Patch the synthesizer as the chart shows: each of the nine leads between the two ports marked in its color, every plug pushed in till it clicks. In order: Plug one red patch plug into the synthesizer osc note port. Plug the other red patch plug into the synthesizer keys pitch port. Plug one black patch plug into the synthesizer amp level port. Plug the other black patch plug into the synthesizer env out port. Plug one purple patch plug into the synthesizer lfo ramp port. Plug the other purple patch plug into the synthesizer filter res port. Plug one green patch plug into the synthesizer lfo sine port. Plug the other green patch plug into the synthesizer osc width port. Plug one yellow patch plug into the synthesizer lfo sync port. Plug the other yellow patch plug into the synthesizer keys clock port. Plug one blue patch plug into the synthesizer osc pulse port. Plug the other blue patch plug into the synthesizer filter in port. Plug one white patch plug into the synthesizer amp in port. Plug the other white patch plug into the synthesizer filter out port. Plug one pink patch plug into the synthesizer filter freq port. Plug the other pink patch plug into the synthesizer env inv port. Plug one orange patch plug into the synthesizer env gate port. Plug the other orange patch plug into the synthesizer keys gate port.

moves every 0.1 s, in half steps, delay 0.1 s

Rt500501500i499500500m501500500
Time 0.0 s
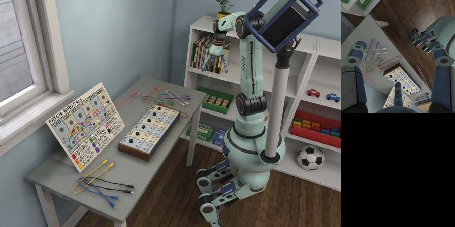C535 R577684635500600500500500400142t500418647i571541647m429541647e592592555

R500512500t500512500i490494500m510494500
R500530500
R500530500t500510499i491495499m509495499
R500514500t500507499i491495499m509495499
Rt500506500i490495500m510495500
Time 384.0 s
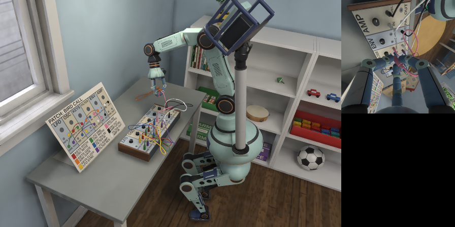C535 R496711595520588458543453423012t500481648i512503646m489502646e556620588

R549568447471502485500
R535582465477502488500
R520578480486502492500
R508560491
R506542496
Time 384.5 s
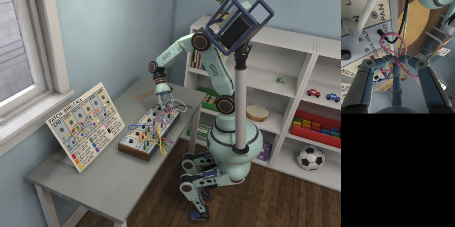C535 R510729579530571436533430437012t500481648i512503646m489502646e548625592

R503526497500500500500
R501514498
R500508500
hold
hold
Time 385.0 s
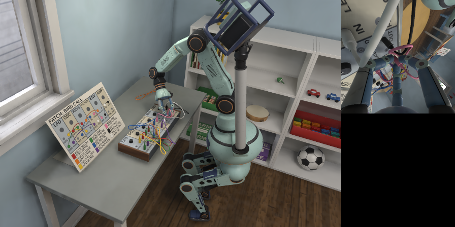C535 R510736579530571436533429438012t500481648i512503646m489502646e544627593

hold
hold
R500506500498500504500
R501512503497500507500
R501514503
R499512502499500502500
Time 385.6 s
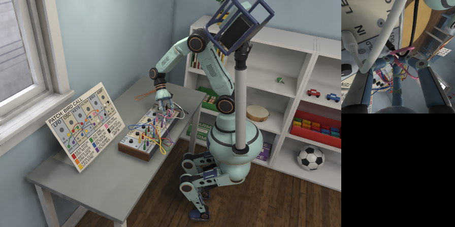C535 R510737579528571435535429438012t500481648i512503646m489502646e544627594

R500510500
R500510500
hold
R500504500
hold
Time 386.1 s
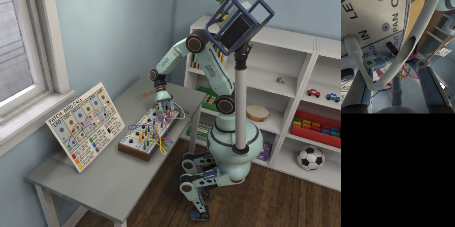C535 R510739579528571435535429439012t500481648i511503646m489502646e542629594

hold
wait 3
R500504500
R499504502
R498506504
R499508502
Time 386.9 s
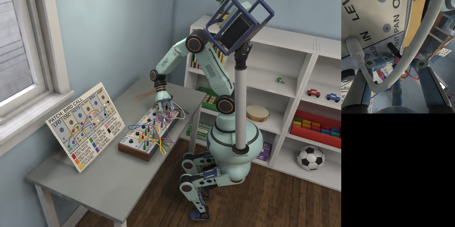C535 R510740580528571435535429439012t500481648i511503646m489502646e542629595

R499508502
R500508500
hold
hold
hold
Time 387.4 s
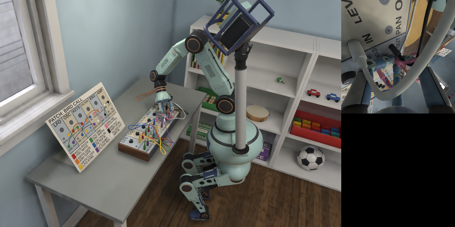C535 R510741580528571435535429439011t500482647i511504646m489502646e541629595

hold
hold
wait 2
R500502500507502503500t500498499i507507500m492509501
R501500498519506506500i508508500m491510501
R502496495537514510500i509508500m491511500
